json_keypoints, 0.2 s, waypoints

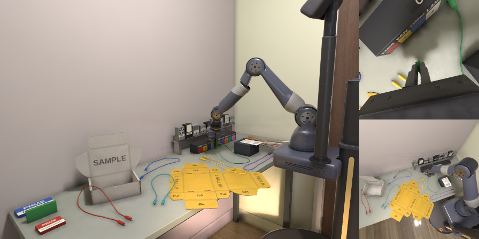R 538 165 54, 18 -8 -98, -41 -91 0, 10. Base. Camera -391 1384 549, 69 -69 -20, -71 -70 -4
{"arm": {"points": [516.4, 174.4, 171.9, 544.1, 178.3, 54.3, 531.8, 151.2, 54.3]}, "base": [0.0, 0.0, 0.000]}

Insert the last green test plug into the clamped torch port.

{"arm": {"points": [528.3, 125.5, 187.0, 554.9, 126.3, 69.6, 547.7, 107.5, 69.6]}}
